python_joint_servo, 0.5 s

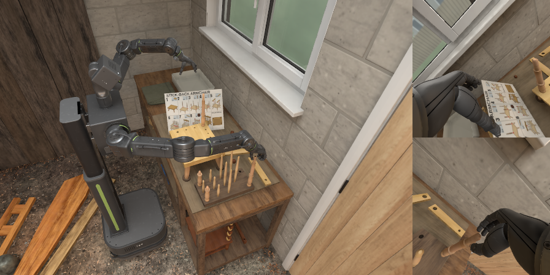R joints 101 40 -117 45 109 -46 2, 710 -393 287, 0 1 -100, 100 1 0, 26, tips 13 20 105, 18 58 105, 3 58 105, -11 59 102, -23 60 92. L joints 137 48 -115 94 96 -72 44, 562 235 495, 0 0 -100, -100 0 0, 81, tips 13 10 103, 18 -89 104, 3 -90 105, -11 -90 102, -24 -88 86. Torso joints 715. Base. Camera 113 -1102 1243, 29 67 -68, 92 -38 2
right.servo_j([1.771, 0.702, -2.034, 0.790, 1.900, -0.801, 0.034])
right.gripper.move(0.026)
right.move_thumb(0.013, 0.020, 0.105)
right.move_index(0.018, 0.058, 0.105)
right.move_middle(0.003, 0.058, 0.105)
right.move_ring(-0.011, 0.059, 0.102)
right.move_little(-0.023, 0.060, 0.092)
left.servo_j([2.390, 0.835, -2.009, 1.645, 1.667, -1.257, 0.769])
left.gripper.move(0.081)
left.move_thumb(0.013, 0.010, 0.103)
left.move_index(0.018, -0.089, 0.104)
left.move_middle(0.003, -0.090, 0.105)
left.move_ring(-0.011, -0.090, 0.102)
left.move_little(-0.024, -0.088, 0.086)
torso.move(0.715)
base.move(0.000, 0.000, 0.000)

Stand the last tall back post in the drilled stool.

right.servo_j([1.768, 0.694, -2.097, 0.793, 1.948, -0.752, 0.029])
right.move_ring(-0.010, 0.059, 0.102)
right.move_little(-0.023, 0.061, 0.092)
